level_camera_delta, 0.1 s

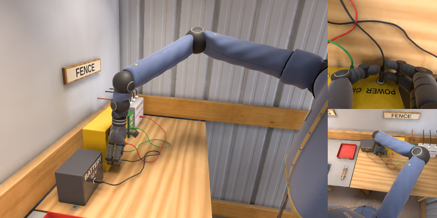R -178 553 817, -7 100 -2, -12 -3 -99, 9, tips 0 -17 159, 15 14 160, -15 15 160. Base. Camera 595, 2 34 94, 100 -5 0

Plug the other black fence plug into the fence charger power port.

R500500500500500500498t500500500i500496500m500500499 B500500500
